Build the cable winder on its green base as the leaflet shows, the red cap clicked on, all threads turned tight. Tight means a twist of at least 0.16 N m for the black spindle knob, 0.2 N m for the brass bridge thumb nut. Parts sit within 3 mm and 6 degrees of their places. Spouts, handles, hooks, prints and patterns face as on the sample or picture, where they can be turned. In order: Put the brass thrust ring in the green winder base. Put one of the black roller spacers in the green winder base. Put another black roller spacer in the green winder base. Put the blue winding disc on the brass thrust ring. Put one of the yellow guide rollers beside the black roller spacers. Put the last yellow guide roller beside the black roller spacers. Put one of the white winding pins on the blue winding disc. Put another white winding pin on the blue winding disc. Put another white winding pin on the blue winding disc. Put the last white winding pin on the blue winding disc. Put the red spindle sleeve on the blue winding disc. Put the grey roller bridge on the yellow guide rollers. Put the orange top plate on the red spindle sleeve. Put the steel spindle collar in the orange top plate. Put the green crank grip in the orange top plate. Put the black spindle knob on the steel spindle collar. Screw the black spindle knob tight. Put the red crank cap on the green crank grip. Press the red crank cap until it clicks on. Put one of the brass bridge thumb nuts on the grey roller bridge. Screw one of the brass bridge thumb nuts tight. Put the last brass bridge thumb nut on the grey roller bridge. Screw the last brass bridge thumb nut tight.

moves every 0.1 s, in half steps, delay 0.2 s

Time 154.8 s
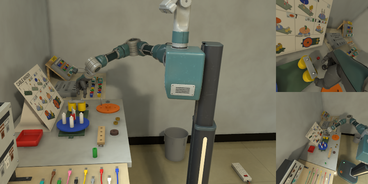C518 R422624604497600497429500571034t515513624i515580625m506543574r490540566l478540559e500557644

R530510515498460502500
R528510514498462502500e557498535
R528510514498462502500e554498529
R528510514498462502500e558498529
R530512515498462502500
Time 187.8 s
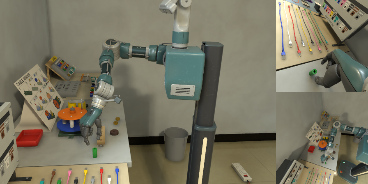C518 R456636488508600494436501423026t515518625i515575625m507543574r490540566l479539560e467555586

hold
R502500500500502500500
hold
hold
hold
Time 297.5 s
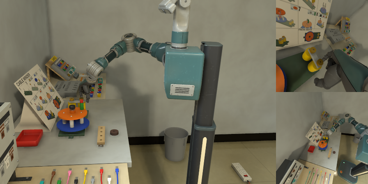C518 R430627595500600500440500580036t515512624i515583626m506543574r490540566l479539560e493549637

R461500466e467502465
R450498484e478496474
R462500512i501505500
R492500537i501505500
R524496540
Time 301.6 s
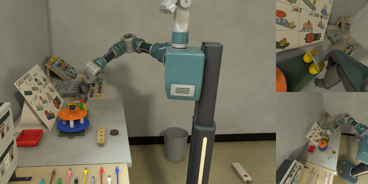C518 R424627595500600500440500580037t515512624i514585625m506543574r490540566l479539560e491550635

R530498488i501491500e505496505
R530502476
R528500466i502492500
R510498459
R494500459i500502500
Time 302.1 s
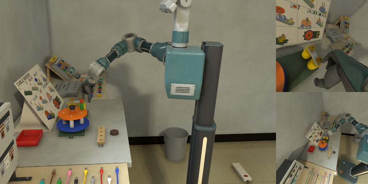C518 R431627594500600500440500580033t515512624i515578625m506543574r490540566l479539560e492549636

R474500470i500505500
R464498484i499505500
R463498504
R471498518e498496498
R484498528
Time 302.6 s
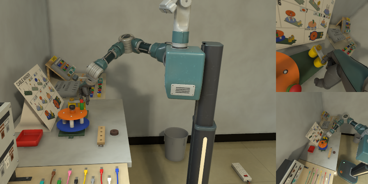C518 R426627587500600500440500580034t515512624i515580625m506543574r490540566l479539560e487550631

R495498530i500501500
R508500530i500503500
R516500527i499503500
R525500522i498504500
R534500517
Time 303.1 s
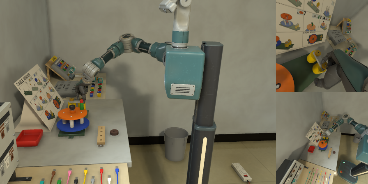C518 R423627593500600499439500579034t515512624i517579626m506543574r490540566l479539560e489549634

R538500504
R532498489i498496500
R526498476i499497500
R523500469i500496500
R510500463e483496481
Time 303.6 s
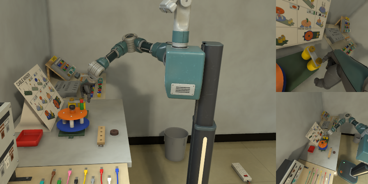C518 R430627595500600500440500580036t515512624i514584625m506543574r490540566l479539560e492550637

R494500461
R475498468i501500500
R464498482
R463498504
R471498520
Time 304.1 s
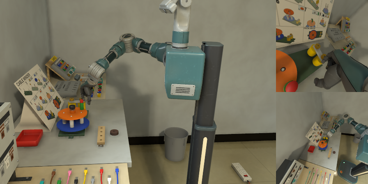C518 R428627587500600500440500580035t515512624i515581625m506543574r490540566l479539560e487549631

R484498528
R495498530
R506500527
R514500526i498505500
R517500523i497508500e512492512
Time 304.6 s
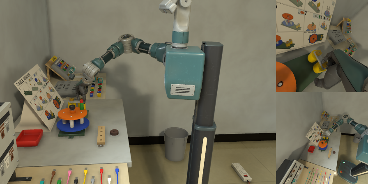C518 R422627591500600499439501580032t515512624i517576625m506543574r490540566l479539560e488550633

Ri497510500e505494505
Ri496512500
Ri495513500
Ri494514499
R503502509t500506500i494500500
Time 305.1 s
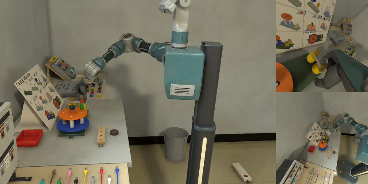C518 R423627592499600499438501578031t515512624i520575626m506543574r490540566l479539560e490549634

R490502488i495498500
R482500485i496497500
R482500499t500505500i498498500
R487500518t500502500i500497500
R494500529t500507499i500492499m500500498r500500498l500500499
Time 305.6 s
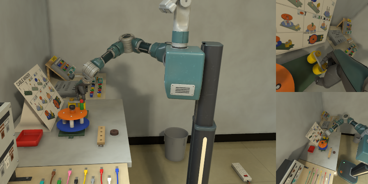C518 R421627592500600500440500580025t515518624i515573626m506543574r490540566l479539560e487550632

R503498531t500512498i501487497m500500497r500500497l500500497
R514498526t500501500i500501500m500500501r500500501l500499500
R517500519502500502500m500500502r500500502l500500501
R513502510506500503500i499509501r500500502
R504502503507500505500i499504500l500500501
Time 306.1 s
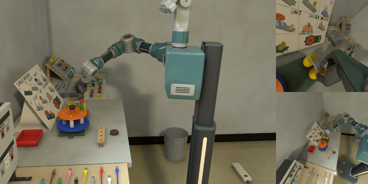C518 R421627598500600500440500580014t515526624i516567625m506543573r490540565l479539558e491550635

Ri500501500
Ri500499500
hold
hold
R502498498
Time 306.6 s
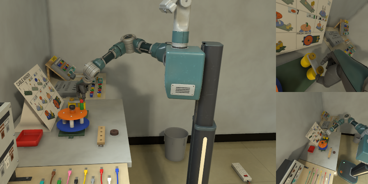C518 R421628599498600503440496580021t515522624i515572625m506543574r490540566l479539560e491550635

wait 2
R502498498500488500500t500505500i500495500e504492503
R500498498502476500500
R502498500502468500500
R502498498500470500500t500504500i500495500
R502498498500480500500t500504500i500495500
Rt500499500i500495500
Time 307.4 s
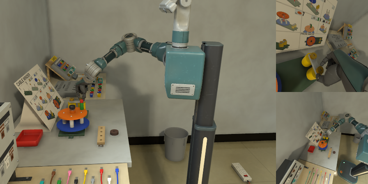C518 R421628600497600503428496569014t515526624i515568625m506543574r490540566l479539560e494549638

Rt499500500i500499500
Rt500513497i501489497m500500499r500500498l500500499
Rt502526492i503478492m500500497r500500497l501500497
Rt503533486i505470486
Rt503532487m500500497r500500497l501501497
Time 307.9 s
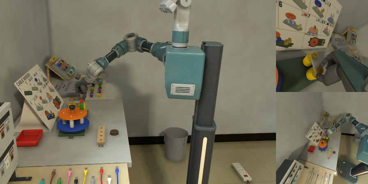C518 R421628599497600503424496565010t516528624i515563625m506543573r490540565l479539559e494549639

Rt502532487i506469486m500500497r500500497l501501497
Rm500500497
R500498498500508500500i505470486m500500497r500500497l500500498
R500498498500522500500m500500497l500500498
R502498498500532500500
